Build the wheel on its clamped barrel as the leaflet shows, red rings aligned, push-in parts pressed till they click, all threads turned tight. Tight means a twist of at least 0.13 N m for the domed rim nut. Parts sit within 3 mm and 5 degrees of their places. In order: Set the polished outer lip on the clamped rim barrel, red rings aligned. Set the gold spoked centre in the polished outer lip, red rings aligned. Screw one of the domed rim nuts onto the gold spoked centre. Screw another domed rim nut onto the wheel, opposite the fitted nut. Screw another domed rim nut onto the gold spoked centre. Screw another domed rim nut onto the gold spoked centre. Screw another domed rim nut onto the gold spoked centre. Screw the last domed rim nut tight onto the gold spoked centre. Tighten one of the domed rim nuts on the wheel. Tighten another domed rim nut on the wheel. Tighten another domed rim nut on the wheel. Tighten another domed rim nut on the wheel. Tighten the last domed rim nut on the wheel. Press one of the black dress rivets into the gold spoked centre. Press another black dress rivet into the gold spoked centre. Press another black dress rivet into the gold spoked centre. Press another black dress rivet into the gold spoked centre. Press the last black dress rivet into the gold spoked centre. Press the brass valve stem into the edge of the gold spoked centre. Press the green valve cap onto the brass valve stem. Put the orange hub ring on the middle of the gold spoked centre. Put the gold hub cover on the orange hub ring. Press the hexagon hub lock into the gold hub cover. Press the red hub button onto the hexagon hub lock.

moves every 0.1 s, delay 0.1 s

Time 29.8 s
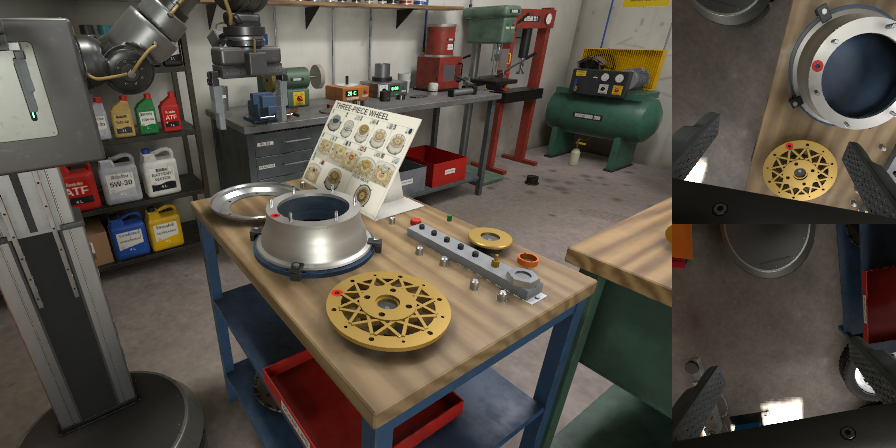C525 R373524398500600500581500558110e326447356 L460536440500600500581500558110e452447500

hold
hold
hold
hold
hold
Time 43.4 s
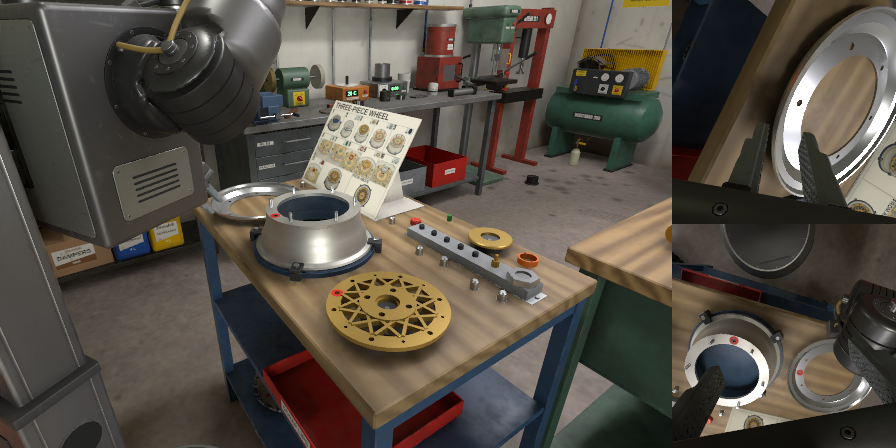C525 R426524461500600500411500546110e485447439 L416605505535582546550442565028e380510522

hold
R502502502500503499460 L501502502
R504505504499506499460e498498499 L502505504
R508510509499511498460e497497498 L504510506
R511514514498517497460e495497498 L505513507
R515519517497522496460e494501502 L507514508
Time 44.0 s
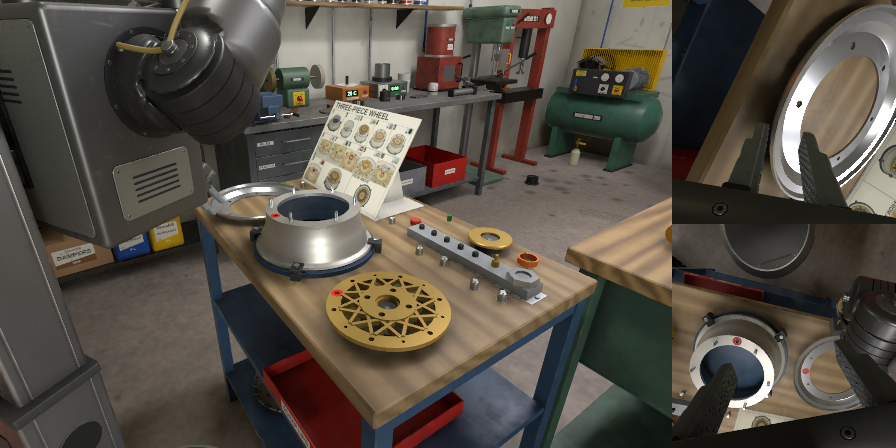C525 R428526463501600499415502552080e485447439 L417607507535582546550442565028e377512523

R518521519497525496462e496507508 L506514508
R518522520496526496500e498511512 L505511507
R518523520496527497500e496510511 L503509504
R518523520495527497500e497512512 L502504502
R518522520496527497500 L501502500499500500472
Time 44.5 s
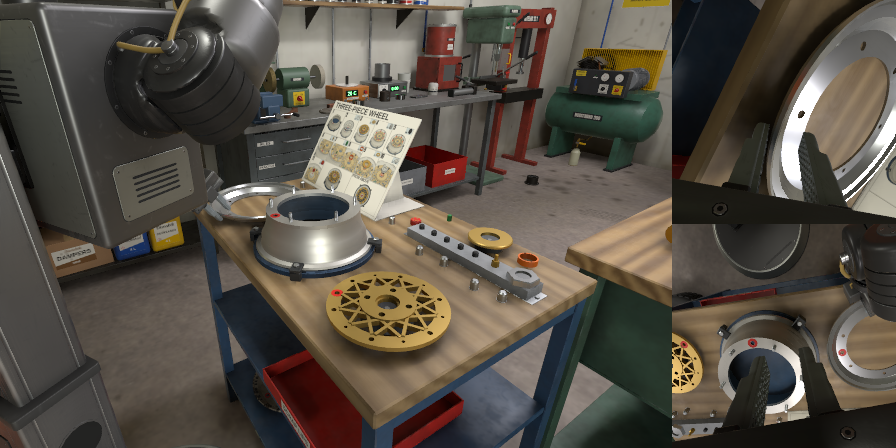C525 R436536472506599491444511582028e482450442 L420613510535582546550442565028e372519524

R517522520495527497500 L500500499
R516522520495526498500 L499501498e496506500
R516522520495526499500e502518513 L499501498e495510501
R516522520495526499500e503517511 L498502497e494511501
R516522520495527500500e505521512
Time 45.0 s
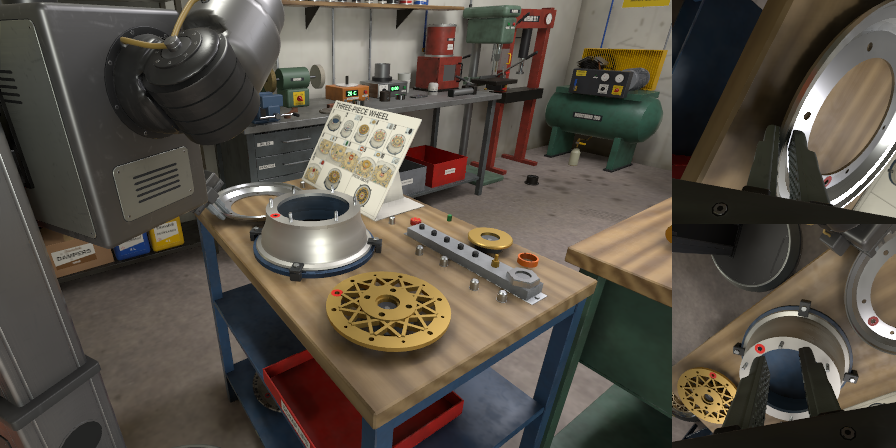C525 R444547482503598479486521597028e483459450 L420614510535582546550443565010e370521525

R516522520495527500500
R516523520495527501500 L498501500499502500500
R516522521495526501500 L496501502499505500500
R515522521495526502500 L492502505499509501500
R514522522495526502500 L487502509499513501500
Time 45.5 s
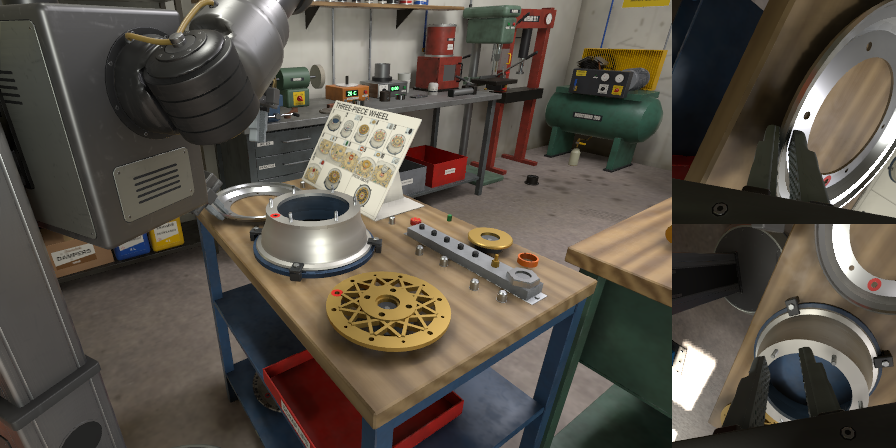C525 R452557491492596472526529592028e486472456 L419614510536581546550442564010e365523526

R513523522495527503500 L484502513499516501500
R514523522496527503500 L483502517499519501500
R514522523496527503500 L485502519499520501500
R516522523496527504500 L486502520500520501500
R515522523497526504500 L488501520501520501500e463492493
